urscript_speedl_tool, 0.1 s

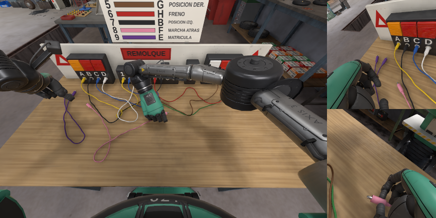R -4 417 282, 24 97 8, 32 0 -95, 0, tips 18 34 106, 20 56 108, 7 43 69, -10 40 61, -21 40 56. L -351 313 307, 16 97 19, 77 0 -64, 13, tips 17 -27 107, 17 -66 108, 6 -43 74, -9 -40 66, -22 -39 59. Base. Head 0 46. Camera 452, 0 79 61, 100 0 0

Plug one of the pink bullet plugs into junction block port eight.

speedl(in_tool([0.004, 0.002, -0.008, 0.00, 0.00, 0.00]), a=5) # right
rq_move(255) # right
set_thumb([0.000, 0.000, 0.000]) # right
set_index([-0.001, 0.002, -0.014]) # right
set_middle([0.000, 0.000, 0.000]) # right
set_ring([0.000, 0.000, 0.000]) # right
set_little([0.000, 0.000, 0.000]) # right
speedl(in_tool([0.000, 0.000, 0.000, 0.00, 0.00, 0.00]), a=5) # left
rq_move(220) # left
set_thumb([0.000, 0.000, 0.000]) # left
set_index([0.000, 0.000, 0.000]) # left
set_middle([0.000, 0.000, 0.000]) # left
set_ring([0.000, 0.000, 0.000]) # left
set_little([0.000, 0.000, 0.000]) # left
set_base([0.000, 0.000, 0.00])
set_head([0.00, 0.00])
